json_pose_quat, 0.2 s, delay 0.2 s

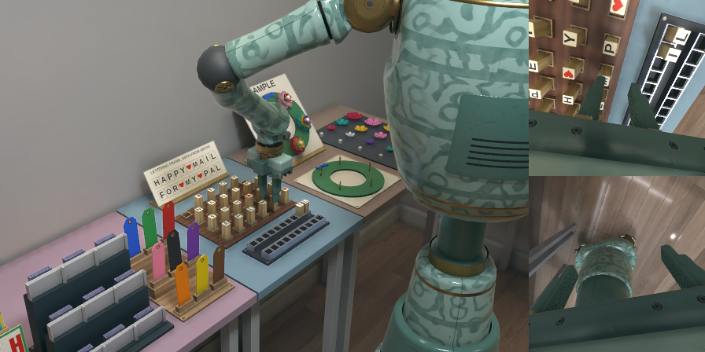R 379 -161 85, 0 0 -100, 0 -100 0, 110. L 213 438 74, 0 0 -100, -58 -81 0, 32. Base. Camera -1210 314 924, 87 8 -49, 10 -99 1
{"right": {"position": [0.379, -0.161, 0.085], "rotation": [0.000, -1.000, 0.000, 0.000], "gripper": 0.110}, "left": {"position": [0.213, 0.438, 0.074], "rotation": [0.001, 0.952, -0.306, 0.001], "gripper": 0.032}, "base": [0.000, 0.000, 0.000]}

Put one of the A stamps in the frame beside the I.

{"left": {"position": [0.205, 0.536, 0.074], "rotation": [0.000, 0.952, -0.306, 0.002]}}
